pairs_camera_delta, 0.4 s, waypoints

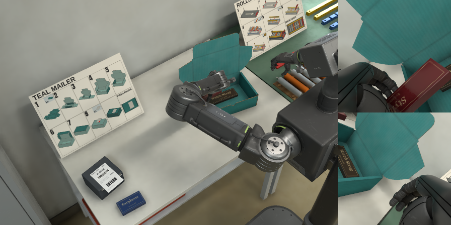R 484 -185 1758, -8 56 82, -78 -55 29, 36, tips 13 15 104, 17 63 106, 3 64 105, -11 64 102, -23 65 92. L 152 -67 1691, 5 65 76, 57 60 -56, 31, tips 12 -18 104, 18 -61 105, 3 -61 105, -11 -61 102, -23 -59 92. Base. Camera 1391, -5 -65 -76

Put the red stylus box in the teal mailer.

R: position x=+0 y=+0 z=+0 rotation rx=+0.0 ry=-0.1 rz=+0.0 grip=+1 thumb thumb_x=+0 thumb_y=+0 thumb_z=+0 index index_x=+0 index_y=+0 index_z=+0 middle middle_x=+0 middle_y=+0 middle_z=+0 ring ring_x=+0 ring_y=-1 ring_z=+0 little little_x=+0 little_y=+0 little_z=+0 | L: position x=+102 y=-44 z=+59 rotation rx=+1.1 ry=+8.5 rz=+9.6 grip=-15 thumb thumb_x=+1 thumb_y=-17 thumb_z=-5 index index_x=+0 index_y=+10 index_z=-2 middle middle_x=+0 middle_y=+4 middle_z=-1 ring ring_x=+0 ring_y=+4 ring_z=-1 little little_x=+0 little_y=-1 little_z=+0 | base forward=+0 left=+0 turn_left=+0.0
